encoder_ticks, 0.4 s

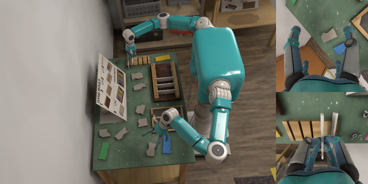R joints 65 47 -53 73 75 -93 76, 559 -304 65, 0 0 -100, 75 -67 0, 5, tips 0 -8 122, 11 0 122, 0 11 122, -8 0 123. L joints 20 85 -13 133 -116 87 -41, 399 425 146, 43 18 -89, 4 -98 -18, 126, tips 0 73 123, 73 0 123, 0 -73 123, -73 0 123. Torso joints 445. Base. Camera 348 1031 1509, 9 -56 -82, -99 -1 -11
2782,2587,1445,2874,2902,985,2909,5,0,-8,122,11,0,122,0,11,122,-8,0,123,2272,3013,1899,3559,724,3043,1584,126,0,73,123,73,0,123,0,-73,123,-73,0,123,445,0,0,2048

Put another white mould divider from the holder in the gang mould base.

2762,2672,1482,3104,2890,992,2921,0,0,15,104,-22,0,94,0,-21,94,26,0,92,2271,3013,1899,3559,725,3043,1584,126,0,73,123,73,0,123,0,-73,123,-73,0,123,445,0,0,2048
